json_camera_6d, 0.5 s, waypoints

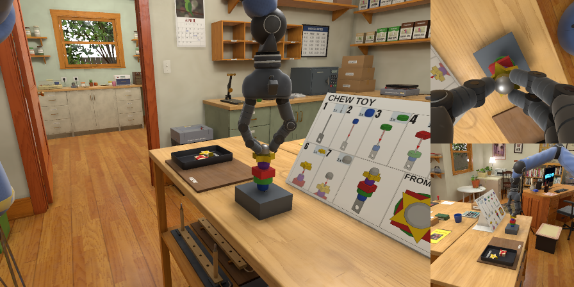R 121 1 660, 3 96 28, -100 0 8, 17, tips 0 -20 176, 15 19 178, -15 19 177. Base. Camera 354, -2 -96 -28
{"arm": {"position": [0.121, 0.001, 0.660], "rotation": [-0.074, 0.283, -0.956, -0.997, 0.003, 0.078], "gripper": 0.017, "thumb": [0.000, -0.020, 0.176], "index": [0.015, 0.019, 0.178], "middle": [-0.015, 0.019, 0.177]}, "base": [0.000, 0.000, 0.000]}

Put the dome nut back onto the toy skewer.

{"arm": {"position": [0.119, 0.002, 0.658], "rotation": [-0.874, 0.155, -0.461, -0.486, -0.230, 0.843], "gripper": 0.001, "thumb": [0.000, -0.010, 0.173], "index": [0.015, 0.012, 0.175], "middle": [-0.015, 0.011, 0.174]}, "base": [0.000, 0.000, 0.000]}
